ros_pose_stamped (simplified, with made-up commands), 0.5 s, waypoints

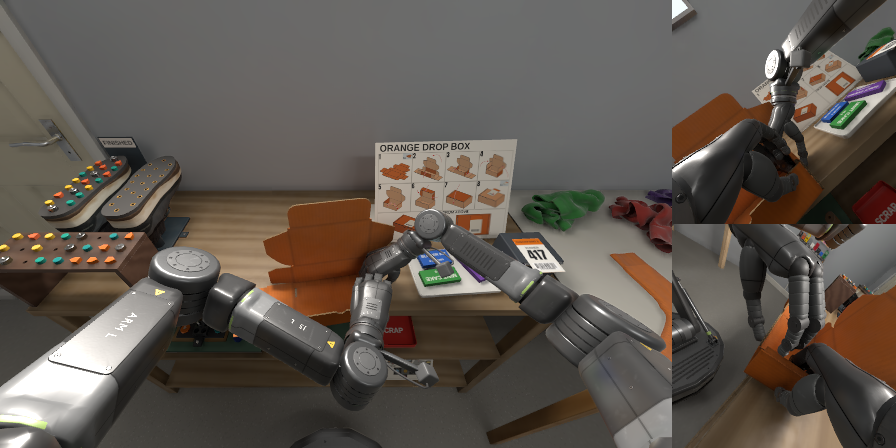R 456 -107 824, -6 6 -100, -18 98 7, 4, tips 15 40 123, 21 59 124, 4 60 124, -12 60 121, -27 60 109. L 395 -98 881, 54 -15 -83, -80 21 -56, 29, tips 16 -24 124, 21 -68 126, 4 -68 125, -13 -68 122, -28 -70 110. Base. Head 0 42. Camera 87 -1 1408, 73 0 -69, 0 -100 0
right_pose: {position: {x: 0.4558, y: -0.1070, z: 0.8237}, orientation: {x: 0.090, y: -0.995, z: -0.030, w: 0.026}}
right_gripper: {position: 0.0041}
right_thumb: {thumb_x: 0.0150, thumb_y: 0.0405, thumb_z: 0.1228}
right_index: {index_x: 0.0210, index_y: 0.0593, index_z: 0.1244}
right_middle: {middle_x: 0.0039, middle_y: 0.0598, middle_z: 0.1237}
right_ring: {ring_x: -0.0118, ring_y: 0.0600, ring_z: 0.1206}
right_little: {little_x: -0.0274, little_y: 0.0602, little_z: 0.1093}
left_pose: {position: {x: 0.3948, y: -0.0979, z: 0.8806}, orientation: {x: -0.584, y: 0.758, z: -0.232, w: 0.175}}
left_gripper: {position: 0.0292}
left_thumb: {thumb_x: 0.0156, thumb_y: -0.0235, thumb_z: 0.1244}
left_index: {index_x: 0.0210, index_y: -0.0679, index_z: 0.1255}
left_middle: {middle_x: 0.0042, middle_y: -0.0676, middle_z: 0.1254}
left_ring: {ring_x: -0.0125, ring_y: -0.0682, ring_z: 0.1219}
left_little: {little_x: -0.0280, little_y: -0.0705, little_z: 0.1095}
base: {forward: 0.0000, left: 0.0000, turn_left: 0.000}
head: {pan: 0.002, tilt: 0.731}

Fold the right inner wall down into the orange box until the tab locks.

right_pose: {position: {x: 0.4544, y: -0.1086, z: 0.8156}, orientation: {x: 0.089, y: -0.995, z: -0.027, w: 0.028}}
right_gripper: {position: 0.0000}
right_thumb: {thumb_x: 0.0150, thumb_y: 0.0515, thumb_z: 0.1198}
right_index: {index_x: 0.0208, index_y: 0.0505, index_z: 0.1217}
right_middle: {middle_x: 0.0041, middle_y: 0.0554, middle_z: 0.1219}
right_ring: {ring_x: -0.0118, ring_y: 0.0560, ring_z: 0.1186}
right_little: {little_x: -0.0266, little_y: 0.0590, little_z: 0.1090}
left_pose: {position: {x: 0.4031, y: -0.0968, z: 0.8788}, orientation: {x: -0.584, y: 0.760, z: -0.226, w: 0.175}}
left_gripper: {position: 0.0134}
left_thumb: {thumb_x: 0.0154, thumb_y: -0.0332, thumb_z: 0.1231}
left_index: {index_x: 0.0210, index_y: -0.0632, index_z: 0.1252}
left_middle: {middle_x: 0.0043, middle_y: -0.0645, middle_z: 0.1243}
left_ring: {ring_x: -0.0126, ring_y: -0.0621, ring_z: 0.1219}
left_little: {little_x: -0.0271, little_y: -0.0640, little_z: 0.1096}
base: {forward: 0.0002, left: -0.0002, turn_left: 0.000}
